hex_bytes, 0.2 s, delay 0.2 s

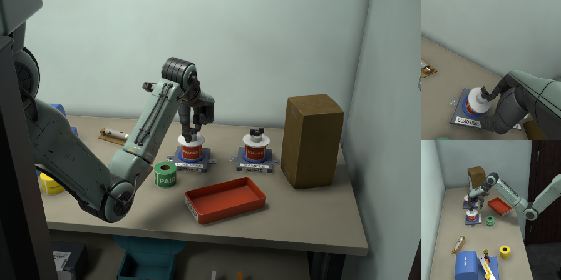R -41 652 1189, 0 100 1, 39 -1 92, 28, tips 19 24 148, 20 91 149, 8 52 89, -13 48 79. Base. Camera 1668, 1 50 87, 100 -1 0

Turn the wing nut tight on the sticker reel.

8AD7D27FE800800800C448008008007FC7F4803800800800800800800800800800
